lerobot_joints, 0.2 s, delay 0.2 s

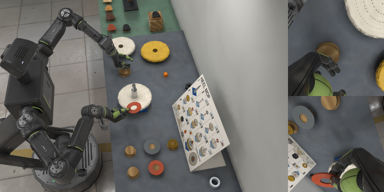R joints 100 62 -91 130 -119 61 54, 511 -171 986, 92 38 -8, -7 -3 -100, 0, tips 15 42 123, 23 54 125, 7 57 124, -10 42 56, -22 41 51. L joints 117 53 -124 107 82 -52 -132, 570 258 890, 90 -16 -41, 41 -4 91, 38, tips 15 -20 124, 23 -73 125, 6 -73 125, -10 -40 66, -22 -39 60. Torso joints 300. Base. Camera 498 -975 2182, 7 59 -80, 99 -15 -2
{"right_j1.pos": 100.1, "right_j2.pos": 62.4, "right_j3.pos": -90.8, "right_j4.pos": 129.8, "right_j5.pos": -118.8, "right_j6.pos": 60.6, "right_j7.pos": 54.3, "right_grip.pos": 0, "right_thumb_x.pos": 14.8, "right_thumb_y.pos": 41.7, "right_thumb_z.pos": 123.4, "right_index_x.pos": 23.1, "right_index_y.pos": 53.8, "right_index_z.pos": 125.2, "right_middle_x.pos": 6.7, "right_middle_y.pos": 57.5, "right_middle_z.pos": 123.9, "right_ring_x.pos": -10.3, "right_ring_y.pos": 41.9, "right_ring_z.pos": 55.9, "right_little_x.pos": -21.9, "right_little_y.pos": 41.2, "right_little_z.pos": 50.9, "left_j1.pos": 117.2, "left_j2.pos": 53.3, "left_j3.pos": -124.2, "left_j4.pos": 106.6, "left_j5.pos": 81.8, "left_j6.pos": -51.6, "left_j7.pos": -132.4, "left_grip.pos": 39, "left_thumb_x.pos": 14.6, "left_thumb_y.pos": -20.2, "left_thumb_z.pos": 124.2, "left_index_x.pos": 23.4, "left_index_y.pos": -72.9, "left_index_z.pos": 124.9, "left_middle_x.pos": 6.2, "left_middle_y.pos": -73.0, "left_middle_z.pos": 125.1, "left_ring_x.pos": -10.2, "left_ring_y.pos": -40.2, "left_ring_z.pos": 66.0, "left_little_x.pos": -21.7, "left_little_y.pos": -39.4, "left_little_z.pos": 59.6, "t1.pos": 299.6, "forward.pos": 0.0, "left.pos": 0.0, "turn_left.pos": 0.0}

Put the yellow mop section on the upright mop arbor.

{"right_j1.pos": 101.7, "right_j2.pos": 49.8, "right_j3.pos": -87.8, "right_j4.pos": 120.4, "right_j5.pos": -109.1, "right_j6.pos": 56.9, "right_j7.pos": 43.2, "right_grip.pos": 0, "right_thumb_x.pos": 17.5, "right_thumb_y.pos": 60.0, "right_thumb_z.pos": 115.3, "right_index_x.pos": 20.7, "right_index_y.pos": 42.0, "right_index_z.pos": 120.3, "right_middle_x.pos": 6.1, "right_middle_y.pos": 51.2, "right_middle_z.pos": 120.8, "right_ring_x.pos": -10.5, "right_ring_y.pos": 42.2, "right_ring_z.pos": 55.8, "right_little_x.pos": -21.2, "right_little_y.pos": 40.4, "right_little_z.pos": 51.6, "left_j1.pos": 113.4, "left_j2.pos": 47.4, "left_j3.pos": -123.6, "left_j4.pos": 86.3, "left_j5.pos": 89.1, "left_j6.pos": -57.8, "left_j7.pos": -132.0, "left_grip.pos": 39, "left_thumb_x.pos": 14.7, "left_thumb_y.pos": -20.0, "left_thumb_z.pos": 124.2, "left_index_x.pos": 23.4, "left_index_y.pos": -72.3, "left_index_z.pos": 124.9, "left_middle_x.pos": 6.1, "left_middle_y.pos": -72.2, "left_middle_z.pos": 125.0, "left_ring_x.pos": -10.3, "left_ring_y.pos": -40.3, "left_ring_z.pos": 65.8, "left_little_x.pos": -21.1, "left_little_y.pos": -39.5, "left_little_z.pos": 59.4, "t1.pos": 299.5, "forward.pos": 0.2, "left.pos": -0.1, "turn_left.pos": 0.0}
